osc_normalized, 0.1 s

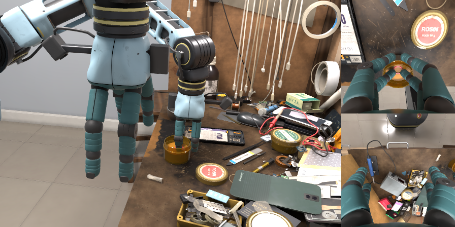R 449 -100 218, 0 0 -100, 0 100 0, 112, tips 19 -66 131, 19 66 131, -19 66 131, -19 -66 131. L 518 200 42, 0 0 -100, 0 -100 0, 8, tips 19 12 131, 19 -12 131, -19 -12 131, -19 12 131. Camera 543 -437 417, -9 90 -43, 99 12 4

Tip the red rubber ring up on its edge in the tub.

[0.000, 0.000, 0.000, 0.000, 0.000, 0.000, -1.00, 0.000, 0.000, 0.000, 0.000, 0.000, 0.000, 0.000, 0.000, 0.000, 0.000, 0.000, 0.000, 0.000, 0.000, 0.000, 0.000, 0.000, 0.000, 0.85, 0.000, 0.000, 0.000, 0.000, 0.000, 0.000, 0.000, 0.000, 0.000, 0.000, 0.000, 0.000]
